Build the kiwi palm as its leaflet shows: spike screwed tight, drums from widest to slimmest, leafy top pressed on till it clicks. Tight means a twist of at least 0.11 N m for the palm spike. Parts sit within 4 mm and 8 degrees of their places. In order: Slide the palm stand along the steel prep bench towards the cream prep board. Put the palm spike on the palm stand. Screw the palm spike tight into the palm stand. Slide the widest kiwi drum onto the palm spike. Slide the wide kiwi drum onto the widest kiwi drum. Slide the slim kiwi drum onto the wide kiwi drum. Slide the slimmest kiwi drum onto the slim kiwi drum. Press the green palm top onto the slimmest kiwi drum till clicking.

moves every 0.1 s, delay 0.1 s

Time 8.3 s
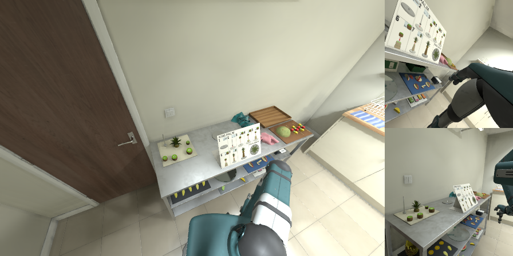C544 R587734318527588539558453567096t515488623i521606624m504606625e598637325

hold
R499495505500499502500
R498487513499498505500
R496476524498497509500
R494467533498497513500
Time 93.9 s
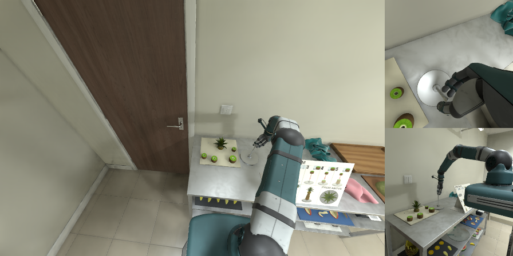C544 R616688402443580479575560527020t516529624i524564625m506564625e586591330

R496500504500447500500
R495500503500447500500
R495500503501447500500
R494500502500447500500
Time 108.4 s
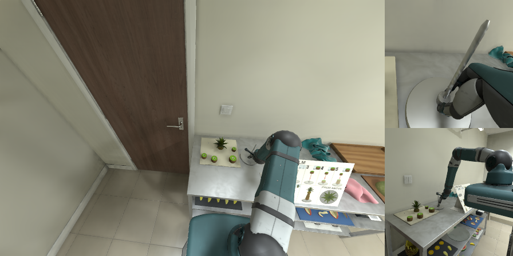C544 R617722400480593531582498558011t514527624i515564625m506544569e587595331

R500501497514511505500t504520494i503481494m500500497
R500502497515511505500t505523493i504478492m500500497
R501502497515510505500t505523492i504477491m500500497
R501502497515510506500t505525492i504475490m500501498
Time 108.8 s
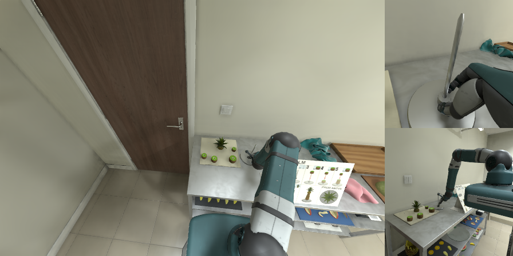C544 R616722400480584551590495544011t513528624i516564626m507544565e588599332

R501502498515509506500t505527490i503473488m500501498
R501502498516509506500t505528489i503471487
R500502498516508506500
R500502498516508506500t506528490
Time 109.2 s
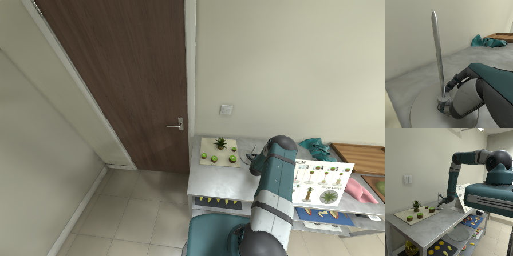C544 R616722399481569570595496530011t514529624i519564626m506545563e588604333

R501503497515507506500t507525492i503475490
R501503497513506506500t507526491i504473489
R501502498508504504500t507528490i504472488
hold
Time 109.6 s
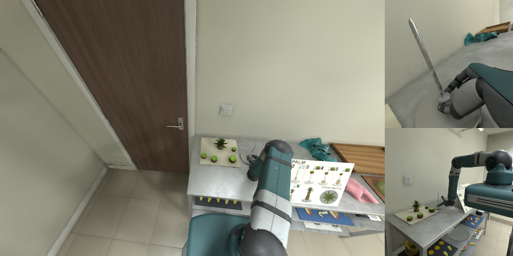C544 R616722399483551584598499520011t514529624i516564625m507545562e589612333

hold
R501500500t506521493i501478491
Rt506514496i499485495m500501499
Rt505512497i498487496
Rt503506499i500493498m500499500
Rt500501500i502500500m500499501
Rt500499500i503502500
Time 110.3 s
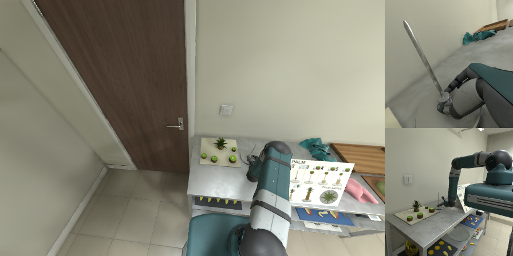C544 R616723399483549586598500519013t515527624i516565626m507545562e589613333

Rt500497500i501504500
Rt500493500i500507500m500499503
Ri499506500m500499506
Rt501497500i498503500m500500506
